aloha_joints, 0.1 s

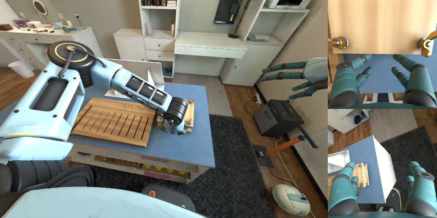R joints 100 68 -76 101 -85 77 -46, 553 -284 1092, 51 27 -81, -7 -93 -35, 112, tips 19 -66 131, 19 66 131, -19 66 131, -19 -66 131. L joints 106 25 -118 118 -102 67 11, 410 56 842, 25 2 -97, 9 -100 0, 43, tips 18 30 131, 19 -29 131, -19 -29 131, -19 30 131. Torso joints 630. Base. Head 17 50. Camera 125 21 1332, 62 19 -76, 29 -96 0
[1.852, 0.431, -2.057, 2.068, -1.784, 1.167, 0.197, 0.39, 0.018, 0.030, 0.131, 0.019, -0.029, 0.131, -0.019, -0.029, 0.131, -0.019, 0.030, 0.131, 1.754, 1.189, -1.330, 1.760, -1.488, 1.345, -0.802, 1.00, 0.019, -0.066, 0.131, 0.019, 0.066, 0.131, -0.019, 0.066, 0.131, -0.019, -0.066, 0.131, 0.630, 0.000, 0.000, 0.000, 0.295, 0.866]

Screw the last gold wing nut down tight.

[1.841, 0.412, -2.057, 1.917, -1.736, 1.146, 0.072, 0.40, 0.019, 0.031, 0.132, 0.019, -0.030, 0.131, -0.019, -0.030, 0.131, -0.019, 0.030, 0.131, 1.755, 1.185, -1.330, 1.753, -1.488, 1.347, -0.804, 1.00, 0.019, -0.065, 0.131, 0.019, 0.066, 0.131, -0.019, 0.065, 0.131, -0.019, -0.065, 0.131, 0.629, 0.000, 0.000, 0.000, 0.295, 0.866]
